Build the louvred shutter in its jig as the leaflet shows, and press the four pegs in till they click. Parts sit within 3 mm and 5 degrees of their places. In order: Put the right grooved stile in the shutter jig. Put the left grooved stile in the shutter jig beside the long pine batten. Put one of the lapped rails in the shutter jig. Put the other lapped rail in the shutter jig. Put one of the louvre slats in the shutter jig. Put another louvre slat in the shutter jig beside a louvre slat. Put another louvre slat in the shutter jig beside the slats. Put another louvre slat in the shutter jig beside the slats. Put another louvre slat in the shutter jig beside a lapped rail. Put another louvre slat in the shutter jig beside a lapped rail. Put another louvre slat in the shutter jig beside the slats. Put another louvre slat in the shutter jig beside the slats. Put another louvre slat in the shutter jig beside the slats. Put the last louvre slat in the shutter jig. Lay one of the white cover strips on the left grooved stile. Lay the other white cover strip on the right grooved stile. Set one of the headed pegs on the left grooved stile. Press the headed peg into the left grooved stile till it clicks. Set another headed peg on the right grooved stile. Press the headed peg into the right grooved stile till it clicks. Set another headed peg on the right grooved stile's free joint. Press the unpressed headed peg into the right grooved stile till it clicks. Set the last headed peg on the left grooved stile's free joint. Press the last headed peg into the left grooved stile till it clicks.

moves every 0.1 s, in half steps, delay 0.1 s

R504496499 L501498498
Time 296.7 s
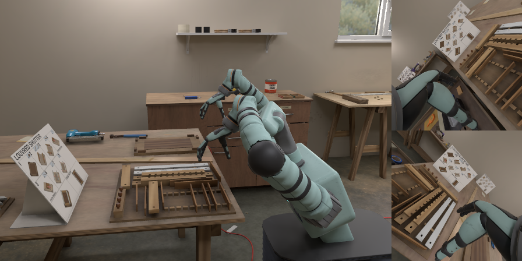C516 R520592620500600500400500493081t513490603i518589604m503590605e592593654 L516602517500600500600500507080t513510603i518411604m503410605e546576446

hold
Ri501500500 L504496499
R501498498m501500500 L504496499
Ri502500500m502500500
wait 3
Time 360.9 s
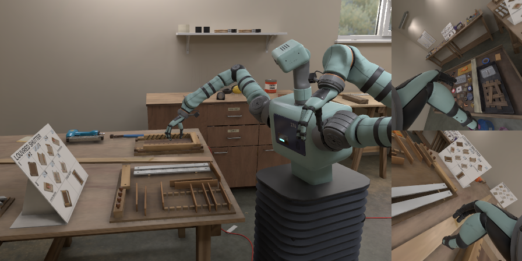C516 R474629658501600497408500460043t513511605i520567605m505567605e556549683 L574561453500600500574500567080t513510603i518411604m503410605e648557442

hold
hold
hold
hold
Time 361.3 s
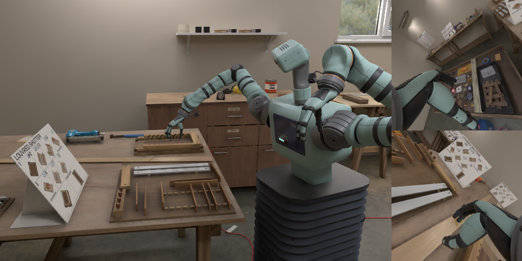C516 R474629658501600497408500460043t513511605i520567605m505567605e556549683 L574562452500600501574499567080t513510603i518411604m503410605e648558442

hold
hold
R492496488
R481496470500502500500
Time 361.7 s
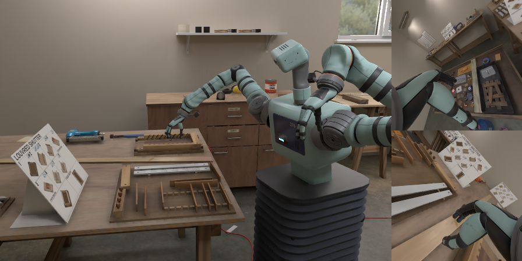C516 R474629658501600497408500461043t513511605i520567605m505567605e556549684 L574561453500600500574500567080t513510603i518411604m503410605e648558442

R463498448500506500500
R444498426502508499500
R434498412502508501500
R426496406501510504500
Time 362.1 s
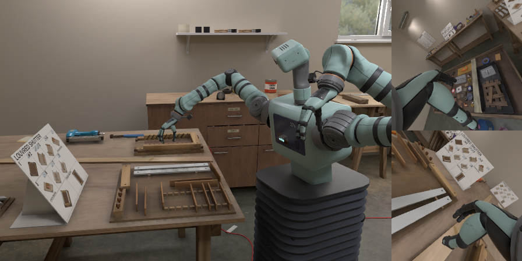C516 R464629645502600498407501464043t513511605i520567605m505567605e548555683 L574561453500600500574500567080t513510603i518411604m503410605e648558442

R425496401501512504500
R425496401503510503500e410584454
R424494399502510501500
R424494397501510502500
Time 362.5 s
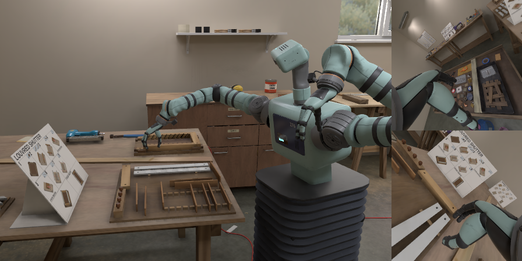C516 R447629624501600498404501472043t513511605i520567605m505567605e530574677 L574561453500600500574500567080t513510603i518411604m503410605e648558442

R426496398501510504500
R428498399503508503500
R433510407503508503500
R443528420503508503500
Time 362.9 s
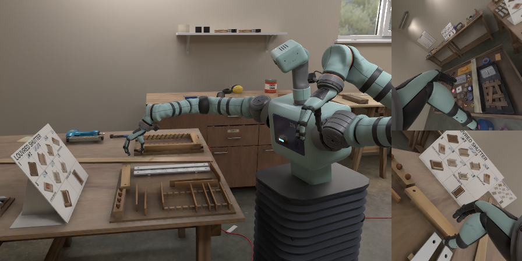C516 R430630602501600499402501479043t513511605i520567605m505567605e512585657 L574561453500600500574500567080t513510603i518411604m503410605e648558442

R462548446
R482562472501502504500
R495556489
R500538500
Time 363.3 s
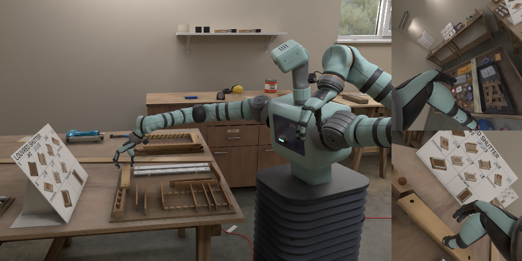C516 R422640592501600500402501482043t513511605i520567605m505567605e505593641 L574561452500600500574500567080t513510603i518411604m503410605e648558442

R502518501
hold
hold
hold
R502510501
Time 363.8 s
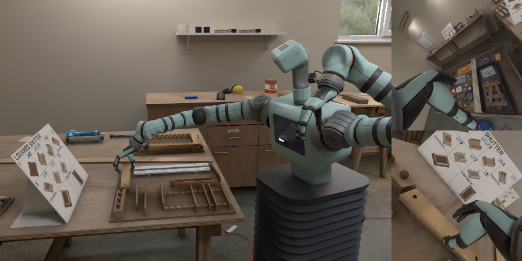C516 R422645591500600500402500482043t513511605i520567605m505567605e505595640 L574561453500600500574500567080t513510603i518411604m503410605e648558443

R501522502
R501526502
R502524501
R502512501
